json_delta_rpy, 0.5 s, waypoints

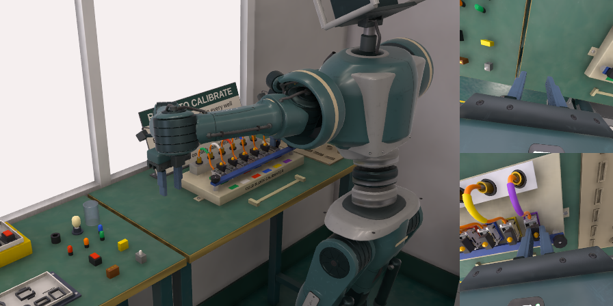R 437 -157 76, 1 0 -100, 1 -100 0, 14. L 365 358 126, 0 0 -100, 2 -100 0, 40. Base. Camera -692 1212 849, 64 -65 -42, -71 -70 0

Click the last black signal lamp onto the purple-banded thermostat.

{"right": {"position": {"x": 0.0, "y": 0.0, "z": 2.0}, "rotation": {"roll": 0.0, "pitch": -0.1, "yaw": 0.0}, "grip": 0.00}, "left": {"position": {"x": -0.5, "y": 0.5, "z": 0.4}, "rotation": {"roll": -0.1, "pitch": 0.0, "yaw": -0.1}}, "base": {"forward": -0.4, "left": 0.2, "turn_left": 0.0}}
